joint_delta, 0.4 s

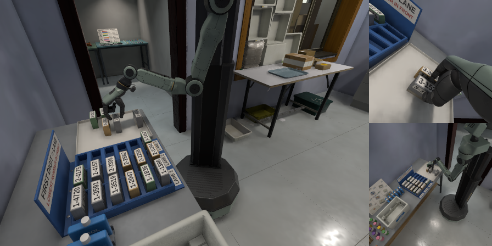R joints 77 9 102 11 -76 -17, 253 -523 90, 0 -1 -100, 50 -86 0, 21, tips 20 28 149, 20 85 150, 8 52 89, -13 48 79. Torso joints 730. Base. Camera 1047 -25 587, -84 -12 -54, -13 99 -1

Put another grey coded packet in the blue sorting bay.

R500495489501517497501t500500500i499499500m500500500r500500500 B500500500
